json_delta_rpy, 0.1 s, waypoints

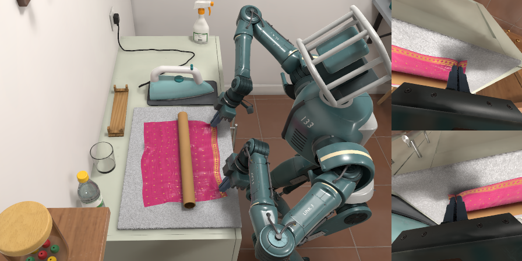R 389 -157 39, 45 3 -89, -6 100 0, 4. L 375 145 40, 44 4 -90, -8 100 1, 2. Base. Camera 488 821 1063, -2 -68 -74, -100 2 1

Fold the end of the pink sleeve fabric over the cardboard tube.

{"right": {"position": {"x": 18.0, "y": 0.5, "z": 38.4}, "rotation": {"roll": -0.6, "pitch": 9.1, "yaw": 0.0}, "grip": 0.00}, "left": {"position": {"x": 16.3, "y": 1.5, "z": 38.7}, "rotation": {"roll": -1.2, "pitch": 8.9, "yaw": -0.1}, "grip": 0.00}, "base": {"forward": 0.6, "left": 0.6, "turn_left": 0.0}}
